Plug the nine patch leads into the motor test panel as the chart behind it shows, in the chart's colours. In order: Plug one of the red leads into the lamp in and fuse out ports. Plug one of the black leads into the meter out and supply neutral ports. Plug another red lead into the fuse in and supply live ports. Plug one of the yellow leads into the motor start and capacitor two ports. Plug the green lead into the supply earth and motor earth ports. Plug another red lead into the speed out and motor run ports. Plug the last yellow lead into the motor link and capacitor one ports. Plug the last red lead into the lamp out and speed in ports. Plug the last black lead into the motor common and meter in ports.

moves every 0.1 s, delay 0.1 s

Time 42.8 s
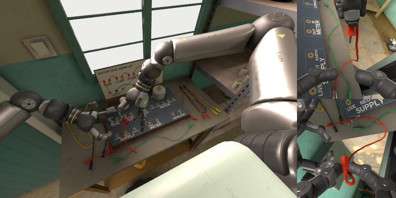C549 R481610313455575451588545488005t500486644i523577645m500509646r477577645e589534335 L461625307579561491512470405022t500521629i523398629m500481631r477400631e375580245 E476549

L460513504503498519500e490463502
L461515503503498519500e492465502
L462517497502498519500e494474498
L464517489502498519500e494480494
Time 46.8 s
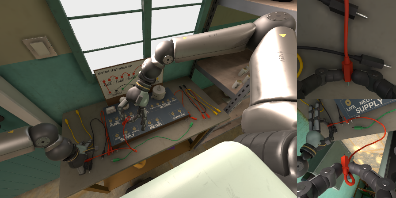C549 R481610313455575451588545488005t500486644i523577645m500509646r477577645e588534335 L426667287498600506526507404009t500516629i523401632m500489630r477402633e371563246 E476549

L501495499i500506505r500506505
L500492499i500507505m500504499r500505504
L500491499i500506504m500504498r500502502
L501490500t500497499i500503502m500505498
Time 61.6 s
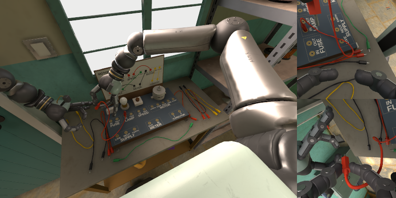C549 R451603330446575462583555492005t500487644i523583643m500509646r477578645e565536341 L430621316565575491495492400022t500521629i523397629m500481631r477400631e372549248 E476549

R511538523507499481500 L508502484512515505500
R507546517507499481500i500498501e451495495 L511504485512515505500
R504548511507499481500 L511506485511515505500
R503547507508500481500 L512508485511515504500
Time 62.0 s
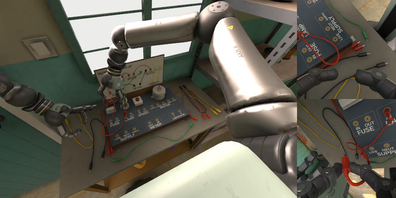C549 R455616341470590468595531497005t500487644i523582644m500509646r477578645e548529339 L432622310557581492473509404022t500521629i523397629m500481631r477400631e370546243 E476549

R502544504508500482500 L512510486511516504500
R501539502509499482500 L511512486510516505500
R501532500507499486500 L510513488510516505500
R501525499504500493500 L510514489510516505500
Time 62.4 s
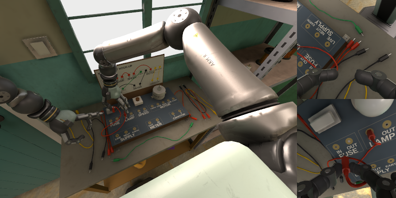C549 R456635343496598479600504500005t500487644i523581644m500509646r477578645e526532334 L437627304550586492451521415022t500521629i523397629m500481631r477400631e370546242 E476549

R502516500 L510514489509516505500e504498507
R502507500 L510515490508516505500
L509514491508516505500
L508516491508517505500
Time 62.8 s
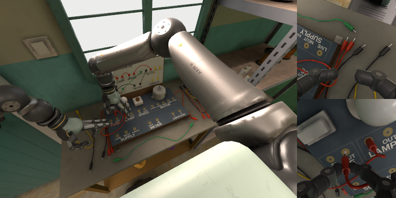C549 R456643343502598482600498500005t500487644i523581644m500509646r477578645e520537333 L440634300542591493430527434022t500521629i523397629m500481631r477400631e371545244 E476549

L506516492508517505500
L506516492508517505500
L506516494507517505500
L506516494507518505500
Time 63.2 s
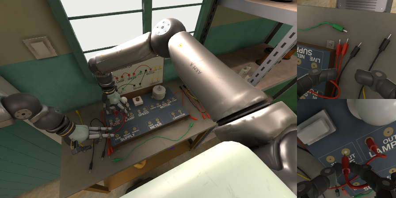C549 R456643343502598482600498500005t500487644i523581644m500509646r477578645e520537333 L443641296533594495414528457022t500521629i523397629m500481631r477400631e372547248 E476549

L505515495506517505500e508499514
L504514496506517506500
L504513497506518506500
L504513497505518505500
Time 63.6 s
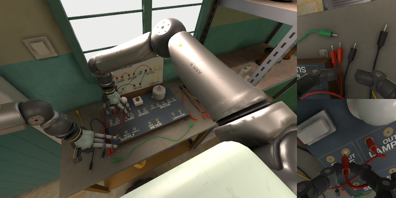C549 R456643343502598482600498500005t500487644i523581644m500509646r477578645e520537333 L444648295525597496404524483022t500521629i523397629m500481631r477400631e375547253 E476549

L503512497504517505500
L502511498504518506500
L502513498503514505500
L502518498502507502500
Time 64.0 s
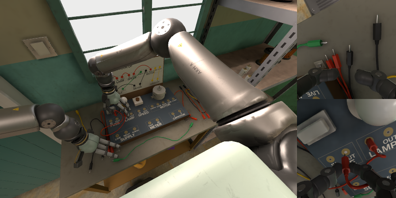C549 R456643343502598482600498500005t500487644i523581644m500509646r477578645e520537333 L445654294516599497402516511022t500521629i523397629m500481631r477400631e379548259 E476549

L501516499
hold
L501501499
hold
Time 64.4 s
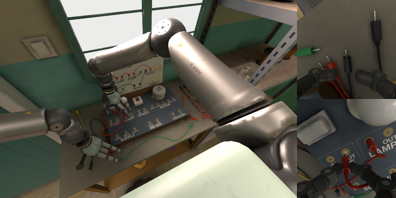C549 R456643343502598482600498500005t500487644i523581644m500509646r477578645e520537333 L445660293514599497403514518022t500521629i523397629m500481631r477400631e380552261 E476549

L501499499
R502501499 L501501499
R502503498500500499500 L503506497
R502505496 L503510496
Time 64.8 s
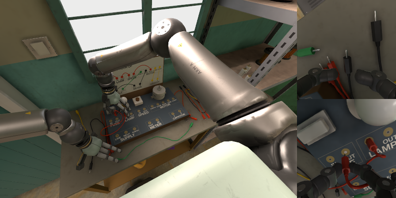C549 R456643343502598482600498500005t500487644i523581644m500509646r477578645e520537333 L445660293514599498403514518022t500521629i523397629m500481631r477400631e380552261 E476549

R501506496500500498500 L502512497e503507505
R501505497 L501510499e503503505
L501508500e503504504
L501505500e501505501
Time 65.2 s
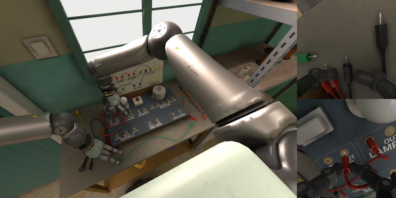C549 R456646342504598482600495500005t500487644i523581644m500509646r477578645e518539332 L446665292514599497403514518022t500521629i523397629m500481631r477400631e381554262 E476549

hold
hold
L501499499
hold
R501501499 L501500499
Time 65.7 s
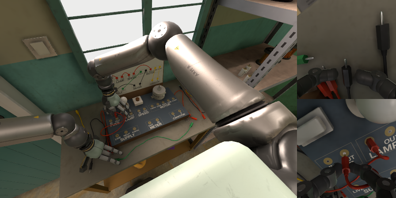C549 R456646342504598482600496500005t500487644i523581644m500509646r477578645e518538332 L445666292514599498403514518022t500521629i523397629m500481631r477400631e381555262 E476549

R501503499 L501502499
R501505499 L501502499t500497500m500504500r500498498
R501506499 Lt500495500m500505500
R501507499 Lm500505500
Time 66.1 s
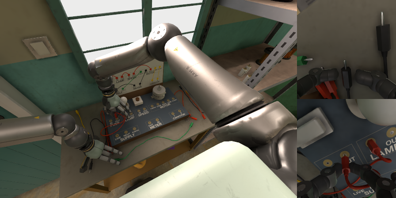C549 R456648342504598482600496500005t500487644i523581644m500510646r477578645e518540332 L445667292514599498403514518017t500519629i523397629m500484631r477400632e381556262 E476549

R502507499 Lt500496500m500505500r500497497
R502509498 Lt500497500m500505500
R501510499 Lt500497500m500505500
R501510499 Lt500499500m500501500
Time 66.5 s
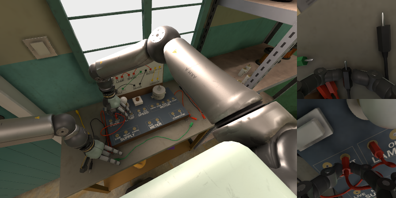C549 R456650342504598482600496500005t500487644i523581644m500510646r477578645e517541333 L445667293514599498403514518010t500515629i523397629m500488631r477401632e381556263 E476549

R502512498 Lt500499499i500501501m500503498r500497497
R502513498 Lt500498497i500505504m500505496r500500499
Li500506505r500502502
Lt500497498i500506505m500506498r500503502
